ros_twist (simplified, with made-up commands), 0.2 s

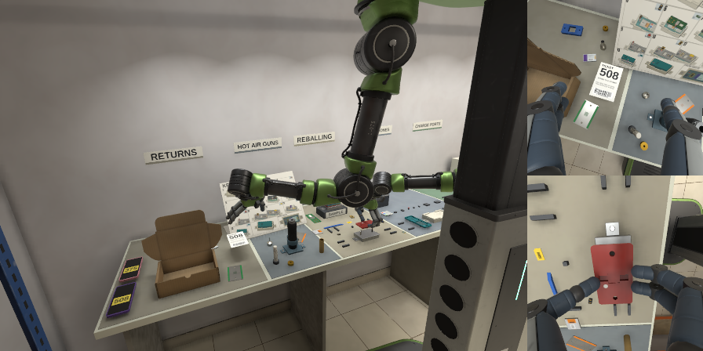R 369 13 850, 1 -2 -100, -99 -11 -1, 38, tips 0 -27 129, 12 28 131, -12 27 131. L 368 572 1003, 57 17 -80, 29 -96 1, 126, tips 0 75 145, 12 -74 147, -12 -74 147. Base. Camera -504 688 1411, 94 -21 -28, -24 -97 -7

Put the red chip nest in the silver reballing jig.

right_twist: {linear: {x: 0.000, y: 0.001, z: -0.024}, angular: {x: 0.00, y: 0.00, z: 0.00}}
right_gripper: {position: 0.023}
right_thumb: {thumb_x: 0.000, thumb_y: 0.000, thumb_z: 0.000}
right_index: {index_x: 0.000, index_y: 0.000, index_z: 0.000}
right_middle: {middle_x: 0.000, middle_y: 0.000, middle_z: 0.000}
left_twist: {linear: {x: 0.000, y: 0.000, z: 0.000}, angular: {x: 0.00, y: 0.00, z: 0.00}}
left_gripper: {position: 0.126}
left_thumb: {thumb_x: 0.000, thumb_y: 0.000, thumb_z: 0.000}
left_index: {index_x: 0.000, index_y: 0.000, index_z: 0.000}
left_middle: {middle_x: 0.000, middle_y: 0.000, middle_z: 0.000}
cmd_vel: {linear: {x: 0.000, y: 0.000}, angular: {z: 0.00}}
